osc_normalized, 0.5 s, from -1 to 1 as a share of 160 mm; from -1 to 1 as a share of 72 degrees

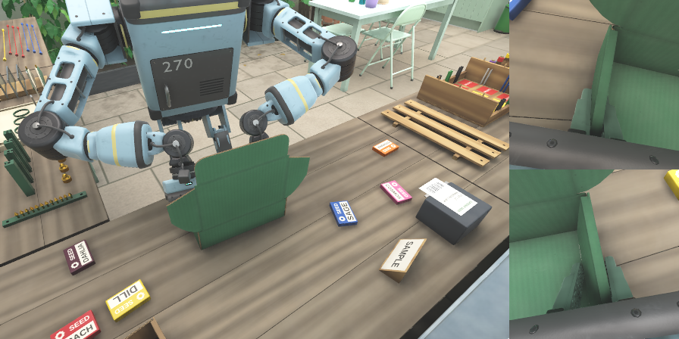R 533 -143 28, 57 -7 -82, 6 -99 13, 30. L 518 86 25, 56 4 -83, 7 -100 0, 9. Base. Camera 1037 -188 634, -69 29 -66, 39 92 0

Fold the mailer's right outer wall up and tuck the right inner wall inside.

[0.025, -0.024, 0.026, 0.107, 0.000, 0.003, 0.78, 0.000, 0.000, 0.000, 0.000, 0.000, 0.000, 0.88, 0.000, 0.000, 0.000]
